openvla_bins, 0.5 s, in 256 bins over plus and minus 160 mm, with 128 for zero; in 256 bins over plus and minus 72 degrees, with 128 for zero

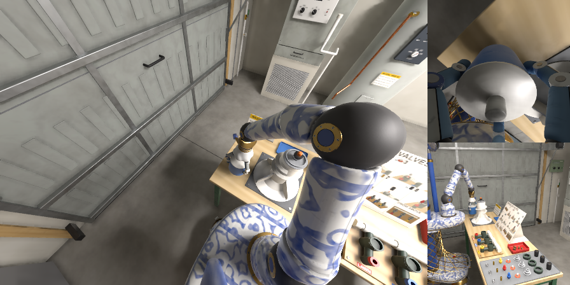R 133 104 733, 0 56 83, 99 14 -10, 89, tips 0 -56 147, 44 25 147, -44 26 146. Base. Camera 1483, 0 -57 -82

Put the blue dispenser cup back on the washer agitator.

149 84 51 128 128 128 134 128 128 128 128 128 128 128 128 128 128 128 128
